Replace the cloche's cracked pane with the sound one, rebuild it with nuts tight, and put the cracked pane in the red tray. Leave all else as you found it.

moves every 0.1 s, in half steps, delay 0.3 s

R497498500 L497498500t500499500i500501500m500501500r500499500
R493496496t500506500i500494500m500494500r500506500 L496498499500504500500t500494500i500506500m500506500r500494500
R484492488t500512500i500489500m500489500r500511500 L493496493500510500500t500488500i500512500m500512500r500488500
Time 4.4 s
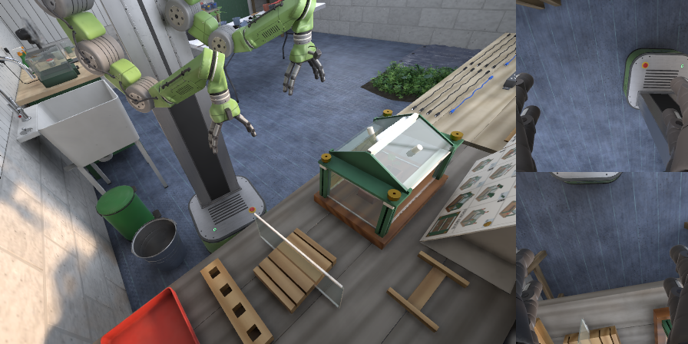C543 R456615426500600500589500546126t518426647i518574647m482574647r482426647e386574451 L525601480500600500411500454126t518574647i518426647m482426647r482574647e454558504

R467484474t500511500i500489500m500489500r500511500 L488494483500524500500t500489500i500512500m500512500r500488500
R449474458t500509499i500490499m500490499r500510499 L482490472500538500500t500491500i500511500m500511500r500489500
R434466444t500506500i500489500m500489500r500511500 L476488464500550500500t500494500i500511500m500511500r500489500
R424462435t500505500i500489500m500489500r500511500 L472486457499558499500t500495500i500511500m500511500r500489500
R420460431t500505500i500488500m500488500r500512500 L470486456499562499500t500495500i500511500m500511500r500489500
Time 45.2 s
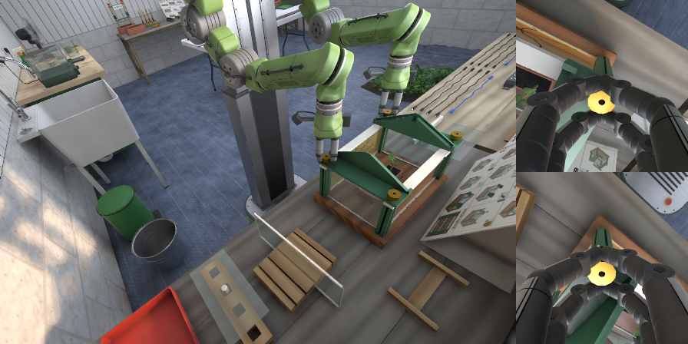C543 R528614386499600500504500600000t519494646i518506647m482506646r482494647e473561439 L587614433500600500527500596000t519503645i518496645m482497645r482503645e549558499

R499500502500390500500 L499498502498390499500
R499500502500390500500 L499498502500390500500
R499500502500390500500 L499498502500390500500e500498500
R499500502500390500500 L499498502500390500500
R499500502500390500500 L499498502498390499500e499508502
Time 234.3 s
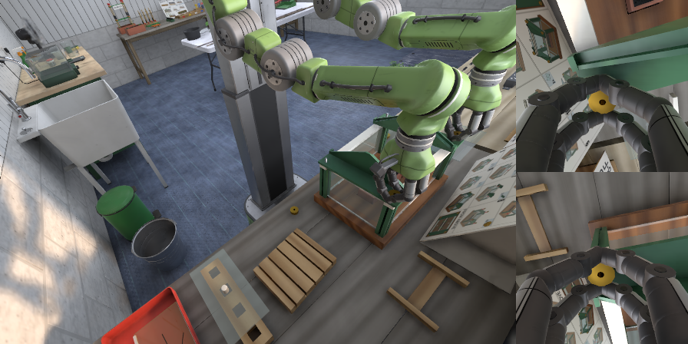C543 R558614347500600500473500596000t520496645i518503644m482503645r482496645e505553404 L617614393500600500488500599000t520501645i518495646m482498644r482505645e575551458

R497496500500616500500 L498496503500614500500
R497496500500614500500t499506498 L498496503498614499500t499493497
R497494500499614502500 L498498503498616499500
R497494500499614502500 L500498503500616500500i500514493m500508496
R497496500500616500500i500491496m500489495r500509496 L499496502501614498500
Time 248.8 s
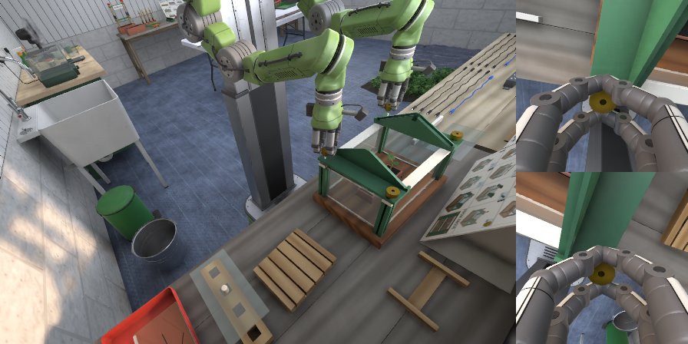C543 R527608387500600500454500411000t520497646i518504646m482503645r482497646e472557440 L587608433500600500431500427000t519504646i518497646m482498646r482503646e548553499

R502502504500498500500 L503502502
R504506508500494500500 L508506503
R501508508500490500500 L508510503500492500500
R499510504500484500500 L505510504500484500500
R499510502498484499500 L500510503498480499500
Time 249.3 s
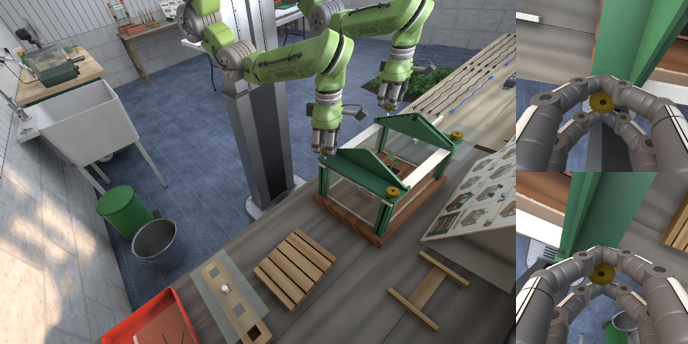C543 R528608387500600500455500411000t520497646i518504646m482503645r482497646e472557440 L587609433500600500431500427000t519504646i518497646m482498646r482503646e548553499

R500508503500486497500 L499508502498482499500
R498506503501488498500 L499506502500486500500
R499504502500490500500 L499504502500488500500
L499506502500488500500
R499502502500498500500i500489495 L499508502500488500500
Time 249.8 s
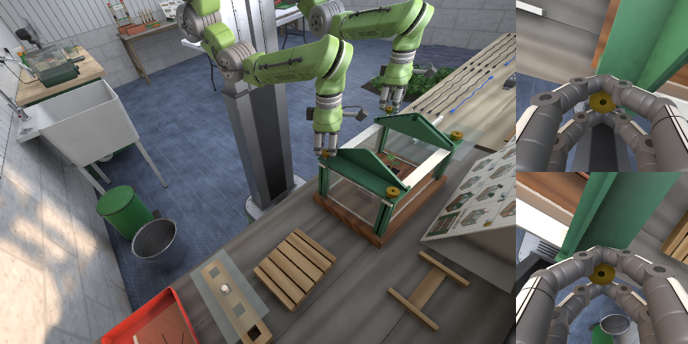C543 R528611388500600500467500406000t520497646i518504646m482503645r482497646e472558440 L588611433500600500442500418000t519504646i518497646m482498646r482503646e548554499

Rt498507497r500511495
hold
Ri500490495r500510495 Lr500488495
Rt499505497i500491496m500493497r500508496
hold
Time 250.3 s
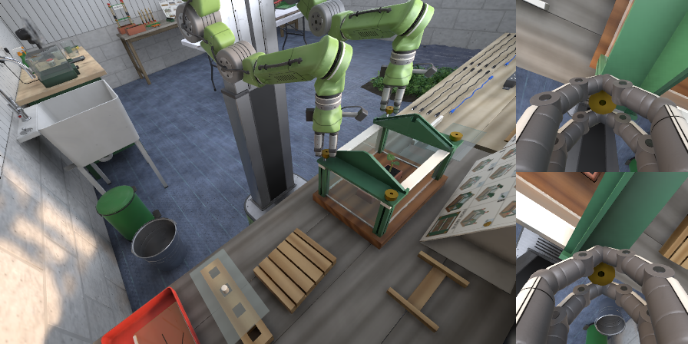C543 R528611388500600500469500405000t520497646i518504646m482503645r482497646e472558440 L588611433500600500449500414000t519504646i518497646m482497646r482502645e548554499

R499502502500508500500t499506497i500490495m500492496r500509496 L498506503500508500500m500514493
R499502502500546500500t499508496i500488494m500489495r500512494 L498506503500546500500
R500502500500586500500 L498506503500588500500
R500502500500610500500e500496500 L498504503501610498500e501526498
R499500502500614500500 L498506503501616498500
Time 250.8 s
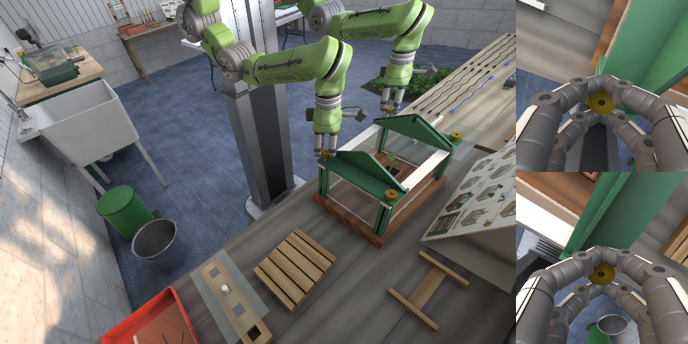C543 R528611388500600500458500409000t520497646i518504646m482503645r482497646e472558440 L588611433500600500439500421000t519505646i518497646m482496647r482501645e548554499

R498500503500616500500 L498504503502616501500
R499500502500616500500 L498504503502616501500i500513494
R499502502500616500500 L498504503500616500500
R499502502500614500500 L499504504500618500500
R498500503500614500500e501510498 L498504506503618500500e501524498
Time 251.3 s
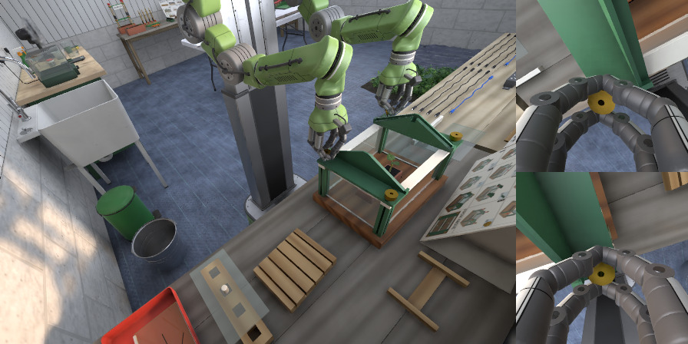C543 R528611388500600500401500487000t520497646i518504646m482503645r482497646e472560440 L588612433500600500400500509000t519504646i518497646m482496647r482502645e549559498

R499502502502614501500 L498504506503616500500
R500502503502614501500 L501502506501616498500
R500500503500614500500 L502500504500616500500t499492496i500511494m500513493
R500502503500616500500 L502500504500616500500i500511495r500490495
R499502504500616500500 L502498504500616500500r500489494
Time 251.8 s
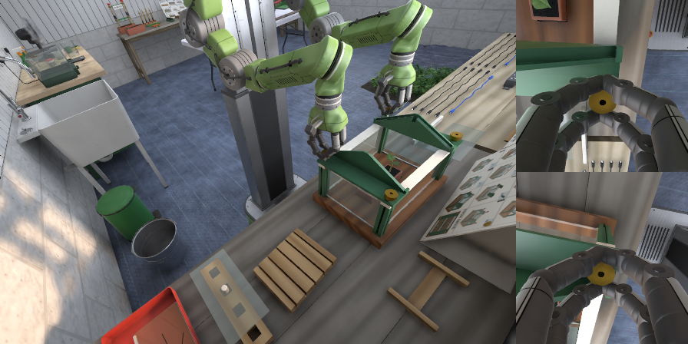C543 R528611388500600500438500578000t520497646i518504646m482503646r482497646e473564439 L588612433500600500456500590000t519505646i518498646m482496647r482502646e549564498

R498502503502614501500 L502498504501616498500i500513494m500515493
R499502502502614501500 L502498504501616498500
R502502501500614500500 L502500504501616498500
R500502503500614500500 L500500503500616500500
R499500502500614500500 L500500503501616498500
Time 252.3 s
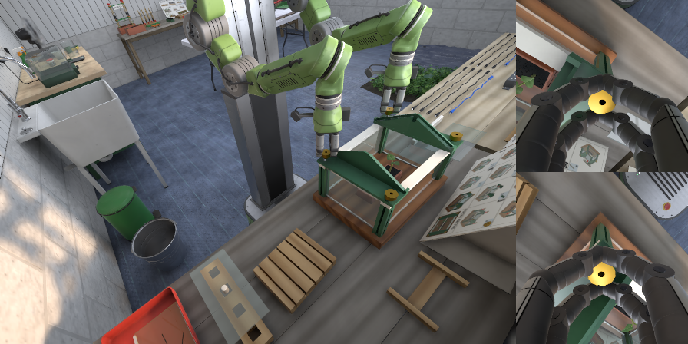C543 R528611388500600500535500594000t520497646i518504646m482503646r482497646e474569438 L588612433500600500554500584000t520505646i518498646m482495647r482502645e549567498

R499500502500616500500e502510497 L502498504501616498500
R499502502500614500500e501502498 L502498504501616498500e502508497
R499500504500614500500 L502498504500616500500
R499500504500614500500e499498502 L502500504500616500500
R500500503500614500500 L502500504501616498500
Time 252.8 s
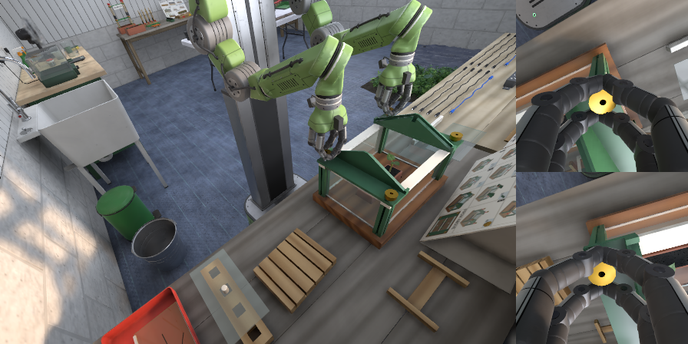C543 R528611388500600500598500518000t520497646i518504646m482503646r482498646e474572438 L588612433500600500600500497000t520505646i518497646m482495647r482502645e550571497

R499500502501614498500e500500500 L502500504501616498500e501502498
R500500500500616500500 L502500504500618500500
R499502502500616500500e500502500 L502498504500616500500e500500500
R500502503500608500500m500489495r500511495 L502500504500608500500i500512494m500514493
R500502503500568500500t499503498i500493496m500494497r500506497 L502498504501570498500t499496498i500507496m500508495r500494497
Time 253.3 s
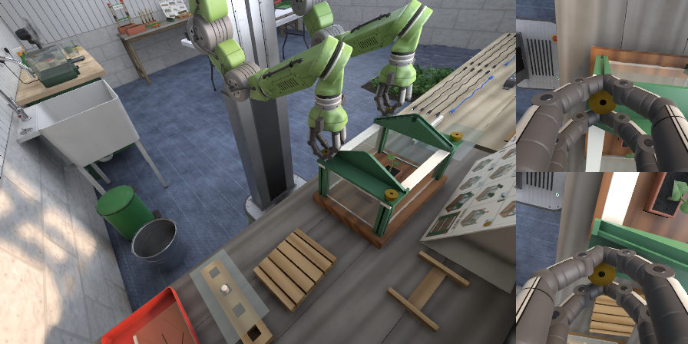C543 R527611388500600500566500425000t520497646i518504646m482503646r482497646e474572438 L587612433499600500549500413000t520505646i518497646m482496647r482502645e550572496

R500502503500526500500t499495500i500503499m500504500r500496500 L502498501500530497500t499503499i500496499m500498498r500504500
Rt499490501i500510501m500510501r500489501 Lt499508500i500489500m500490500r500511501
Rt499489501i500512501m500512501r500487501 Lt499509501i500487501m500489501r500513502
Rt499491501i500511502m500511502r500487502 L502498504500500500500t499508501i500488501m500489501r500512502
Rt499497501m500506501r500494501 Li500495501m500495501r500509501
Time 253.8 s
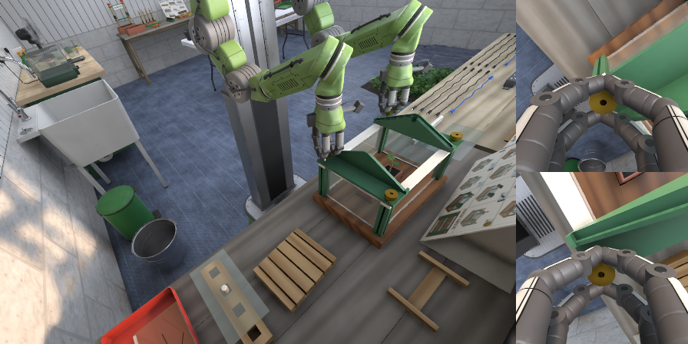C543 R528611388500600500521500402000t519492646i518506645m482506645r482495645e474573438 L588612433500600500499500400000t519508646i518494646m482494646r482505645e550573496

Rt499500500i500501500m500501500r500499500 Lt500501500i500499500m500499500r500502500
R499498502500492500500t500501500 L497498500500492500500t500499500r500499500
R497498500500454500500i500498500m500498500 L497498500500454500500r500497500
R497498500500414500500r500501500 L499498502500412500500i500501500
R499498502500392500500m500499500 L499500502500390500500
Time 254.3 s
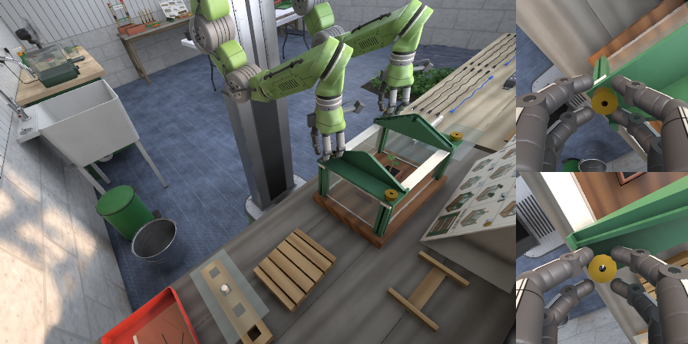C543 R528611388500600500523500403015t518485647i518516647m482516647r482484647e474573438 L588612433500600500501500400015t518515647i518484647m482485647r482517647e550573496

R500498503498386499500 L498500503500386500500
R499500502500384500500 L499498502500386500500
R499500502500386500500 L499498502500386500500
R499500502500386500500 L499498502498386499500
R499498502500386500500 L499500502500386500500m500501500
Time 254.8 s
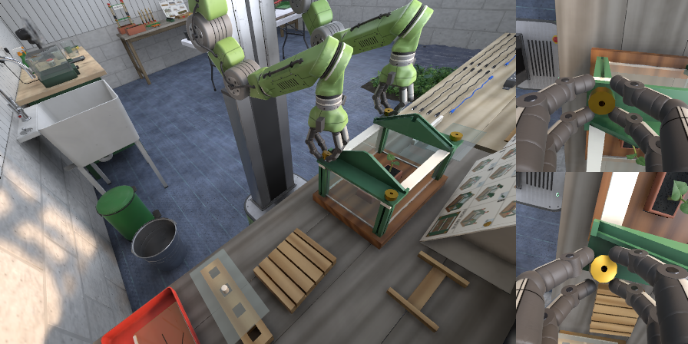C543 R528611388500600500591500458013t518485647i518515647m482514647r482485647e474570438 L588612433500600500579500439013t518515647i518485646m482485647r482515647e550569497

R499498502500386500500 L499500502500386500500
R499498502500386500500 L499498502500386500500
R499500502500386500500 L499498502500386500500
R499500502500386500500 L499500502500386500500
R499498502500386500500 L499500502500386500500
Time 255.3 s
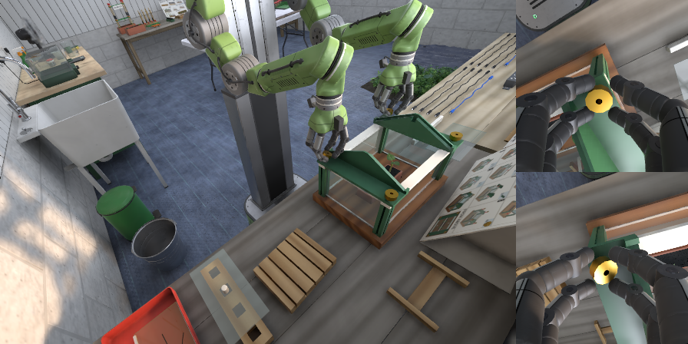C543 R528611388500600500583500556013t518485647i518515647m482514647r482485647e473566439 L588612433500600500593500536013t518515647i518485646m482485647r482515647e549564498

R499498502500384500500e499492502 L499498502500386500500e499488502
R499500502500384500500 L499498502500386500500
R499500502500386500500 L500498500498386499500
R499498502501386498500 L499500502500384500500
R498498503501386498500 L500500503500384500500
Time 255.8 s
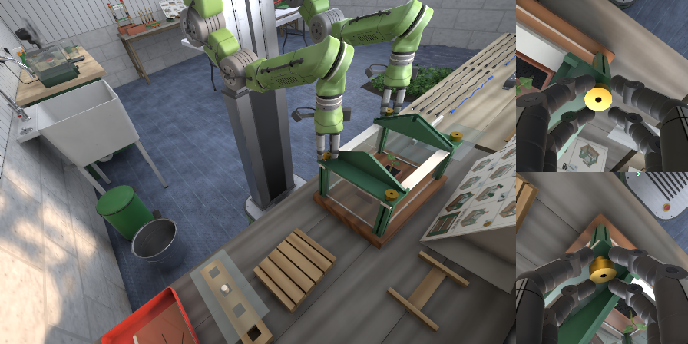C543 R528611388499600500494500600013t518485647i518515647m482514647r482485647e473563439 L588612433500600500517500598013t518515647i518485647m482485647r482515647e549560498

R499498502498386499500 L500498503500386500500
R499500502498386499500 L499498502500386500500
R499498502500386500500 L499498502500386500500e499498502
R499498502500386500500 L499500502498386499500
R500498500498386499500 L500500500498386499500t500499500e500508500
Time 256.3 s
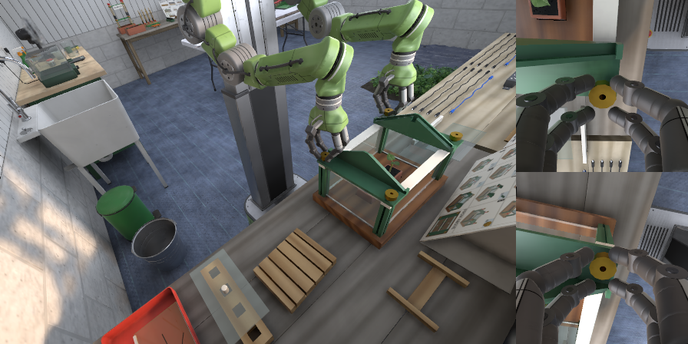C543 R528611388500600500412500547014t518485647i518515647m482514647r482485647e472559440 L588612433499600500424499565014t518515647i518485647m482485647r482515647e548554499

R499500502498386499500 L499500502500386500500
R499498502500384500500e499492502 L499498502500386500500e501502498
R498498503500386500500t500503500i500496500m500497500r500503500e500502500 L498498503500386500500i500503500m500503500r500496500
R499500502500386500500t500506500i500494500m500495500r500505500 L499498502500384500500i500505500m500506500r500494500e500500500
R500498500500394500500i500494500m500495500r500505500 L499498502500392500500i500505500r500494500e501504498
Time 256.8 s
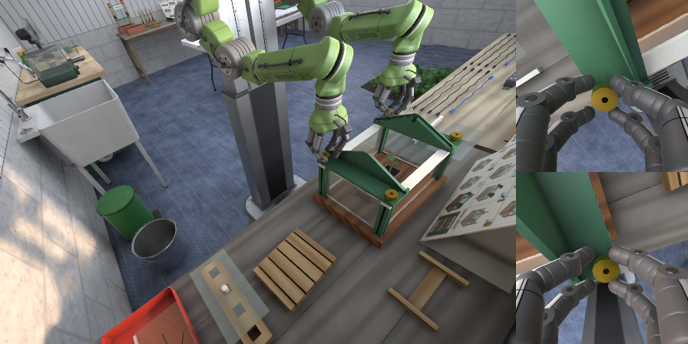C543 R528611388500600500414500448013t518485647i518515647m482514647r482485647e472555440 L588612433500600500405500469013t518515647i518485647m482485647r482515647e548555499

R500500500500430500500t500506500i500500499m500500499r500505500e501494498 L499500502500432500500i500505500m500506500r500499500
Rt500506500m500502500r500505500 L500500500500474500500i500505500m500506500
Rr500505500 Li500505500
R500498503500500500500t500502499i500496499m500497500r500503499 Lt500497499i500503499m500503498r500495498
Rt500504497i500490497m500491497r500508496 L499498502t500493498i500507497m500507496r500489496
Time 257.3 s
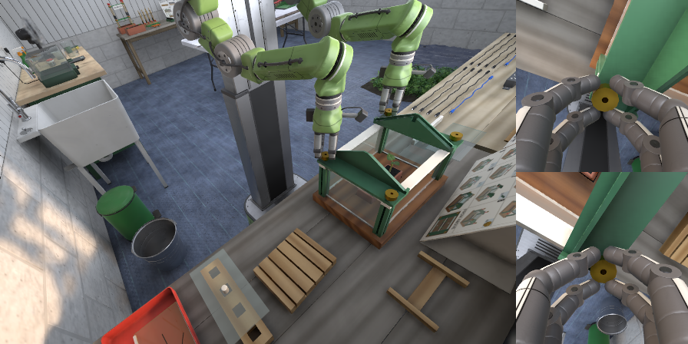C543 R528612388500600500470500405001t518494647i518511646m482511646r482491647e471554440 L588612433500600500449500414007t518514647i518492647m482493647r482510647e548555499

R500498500500508500500t500507496i500486495m500486495r500512494 L499498502500508500500t500491497i500510495m500511494r500485494
R500498500500546500500t500508496i500487495r500512494 L499498502500546500500t500494498i500507497m500508497r500489496
R502498501500588500500i500487495m500488495r500511495 L500498503500586500500i500506497m500508497r500489496
R502498501498610499500 L500498503500610500500t500496498i500507496m500509496r500488495
R500498503498616499500 L500500503500614500500t500494498i500509496m500510495r500487494
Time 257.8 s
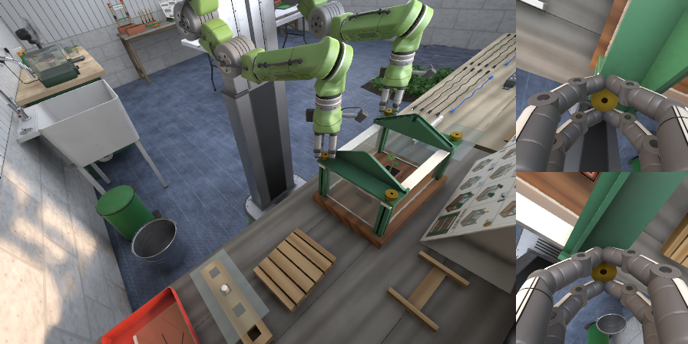C543 R527611388500600500458500409000t519496646i518507645m482508646r482495645e472555440 L588612433500600500438500421000t518509646i518496645m482496646r482508646e548555499

R500498503500616500500 L500500503500614500500t500493497i500510495m500512494r500485493
R500500503500616500500 L499498502500614500500
R499500502500616500500e501510498 L500498503500616500500m500512494e501522498
R500500503500614500500 L499498504500616500500r500485493
R499500504500614500500 L499498504500614500500i500510495
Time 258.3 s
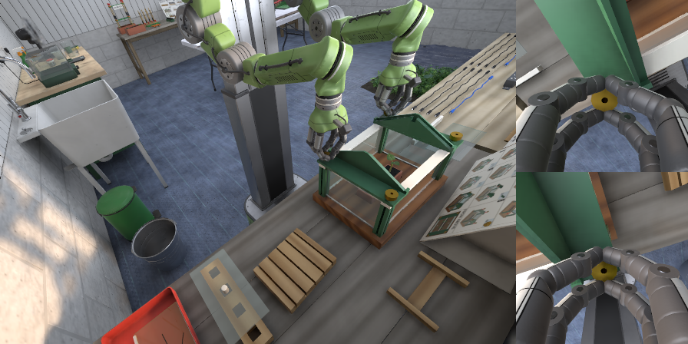C543 R528611388500600500401500487000t519496646i518507646m482508646r482496645e472560440 L588612433500600500400500509000t519509645i518496645m482496646r482508647e549559498

R499500504500614500500 L501498506500614500500
R499500504500614500500 L501498506500614500500
R501498506500616500500t500509496 L502498507500616500500
R502498504500616500500 L502498507500616500500
R502500504500614500500 L503498505500614500500
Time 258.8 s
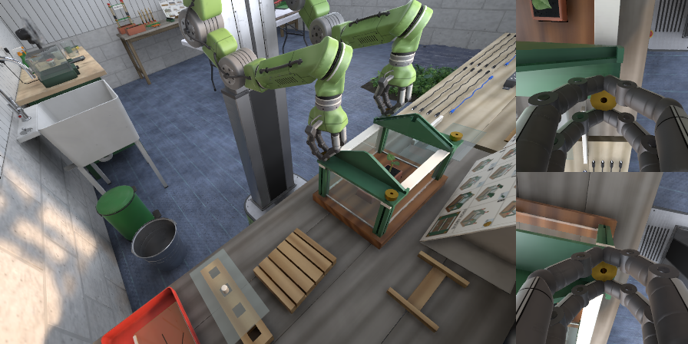C543 R527611387500600500438500578000t519495646i518507646m482508646r482496645e472563440 L587612432500600500457500590000t519507644i518497645m482498645r482505646e549564498

R502500504500614500500r500510495 L503498505500614500500
R502500504500614500500 L503498505501614498500i500511495
R502500504502614501500 L503498505501614498500m500511495
R503500505502614501500 L503498505500614500500r500489495
R505500504500614500500 L503498505500614500500
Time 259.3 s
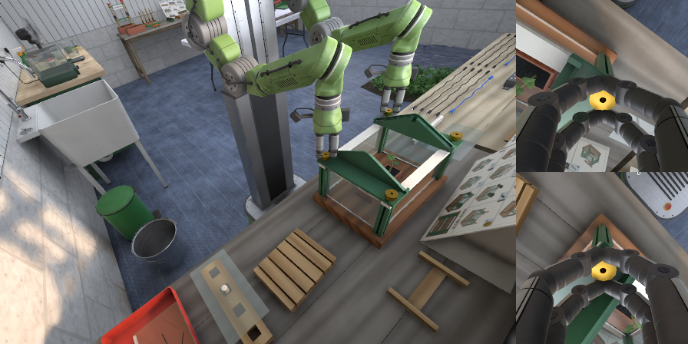C543 R527611387500600500535500594000t519495646i518506646m482508646r482496645e473568439 L587612433500600500555500583000t519506644i518496645m482498645r482503645e549568498

R503498502500616500500 L503498505500616500500
R502500504500616500500e501506498 L503498505501614498500t499496499e502506497
R502500504500614500500m500491496 L505498504501614498500r500488494
R502500504500614500500e498496503 L505498504500614500500
R502500504500614500500 L503498505500616500500i500513494m500512494
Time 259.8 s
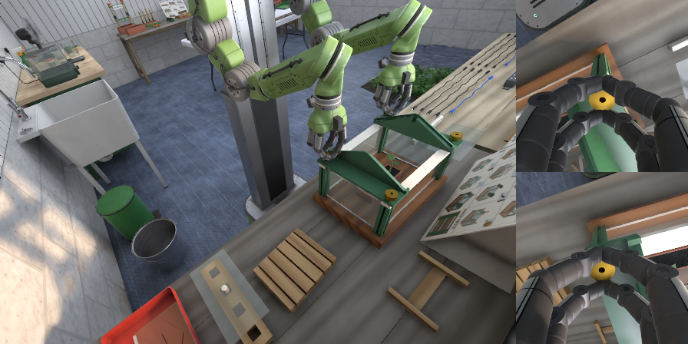C543 R527611387500600500598500518000t519495647i518506646m482505645r482498644e474572438 L587612433500600500600500496000t519505644i518496646m482498645r482503646e550571497

R502500504500614500500e500502500 L505498504500614500500t500496498e501504498
R502500504500614500500e500504500 L505500504500614500500r500487494e500500500
R502502504500614500500 L505498504500614500500
R502502504500608500500 L503498505498608499500m500511495r500487494
R502502504500570500500t500505497i500493496m500493496r500503499 L505500504498568499500t499499500i500506497m500505497r500492496
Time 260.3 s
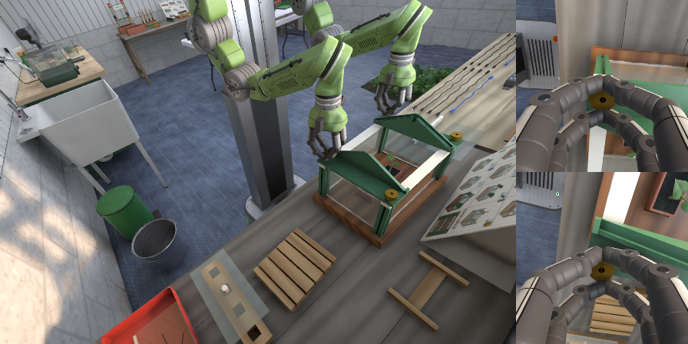C543 R527611388500600500567500425000t519495646i518506646m482507646r482498644e474572438 L587612433499600500548500412000t519505644i518497646m482498645r482504646e550572496

R502504504t500496499i500501499m500500499r500494502 L503500502500526500500t499505501i500496500m500495500r500502498
R502504504501504498500t500491500i500507501m500505500r500488503 Lt499509502i500489501m500488501r500509500
Ri500508501r500486503 Lt499509502i500488501m500487502r500510501
Rt500493501i500506501r500485504 Lt499508502i500489501m500488502r500510501
Rm500502500r500483505 Lt500503501i500495501m500495501r500507501
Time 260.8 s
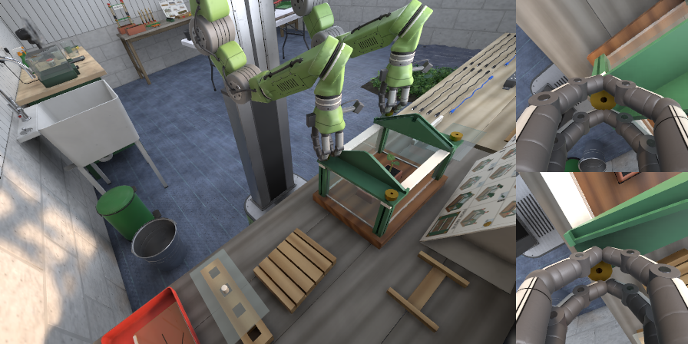C543 R527611387500600500521500402001t519492646i518508645m482511646r482497643e475574437 L587612433500600500498500400000t519509645i518494645m482495645r482507645e550573496

R502502507t500499500r500483505 L500500503i500499500m500499500r500502500
R501502506500492500500r500486505 L500500503500492500500t500499500i500501500r500499500
R500498503498454499500r500498501e498488503 L499500502500454500500e500500500
R499498502500412500500r500505499 L499498502500414500500r500498500
R499498502500390500500r500507498 L499498502500392500500
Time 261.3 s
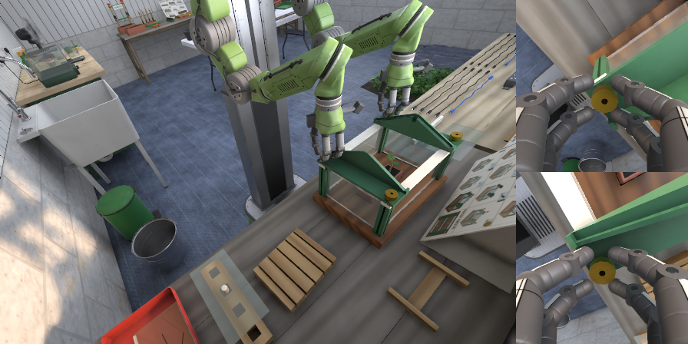C543 R528612388500600500523500403013t519485646i518514647m482514646r482479648e475574437 L588612433500600500501500400015t518515647i518485647m482485647r482516647e550573496

R497500500500386500500 L498500503500386500500
R499498502498384499500 L499500502501384498500
R499498502498386499500r500502500 L499498502501386498500
R499498502500386500500 L499498502500386500500
R499500502500386500500 L499498502498386499500
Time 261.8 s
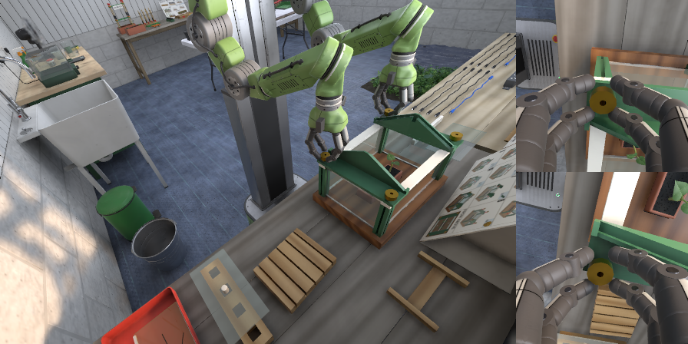C543 R528612388500600500591500458013t519485646i518514647m482515646r482484647e474570438 L588612433500600500579500439013t518515647i518485647m482485647r482515647e550570497

R499500502500386500500 L499500502498386499500
R499500502500386500500 L499500502500386500500
R499498502500386500500 L499500502500386500500
R499498502500384500500 L499498502500386500500
R499498502500386500500 L499498502500386500500
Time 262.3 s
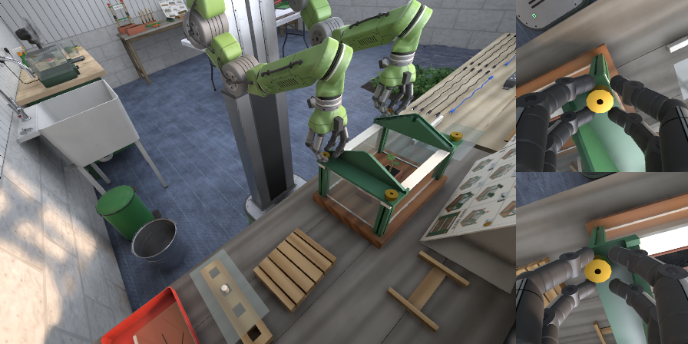C543 R528612388500600500583500556013t519485646i518514647m482515646r482485647e473566439 L588612433500600500593500536013t518515647i518485647m482485647r482514647e549566498

R499500502500386500500 L500498503500384500500
R500498500498386499500 L499500502500386500500
R500500503498386499500 L499500502498386499500
R499498502500386500500 L499500502498386499500
R498498503500386500500 L500498503500386500500
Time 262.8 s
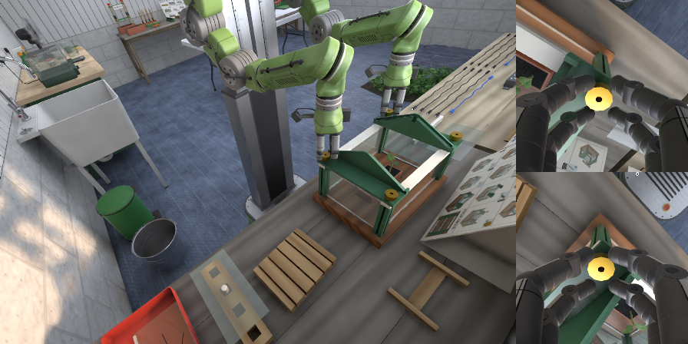C543 R528612388500600500495500600013t519485646i518514647m482515646r482485647e472562439 L588612433500600501517499599014t518515647i518485647m482485647r482514647e549560498

R499498502500384500500 L499498502500386500500
R499500502500384500500 L499498502500386500500
R499500502500386500500e500492500 L499498502498386499500e499490502
R499500502500386500500e499502502 L500498503498384499500e499502502
R499498502498386499500 L499500502500384500500
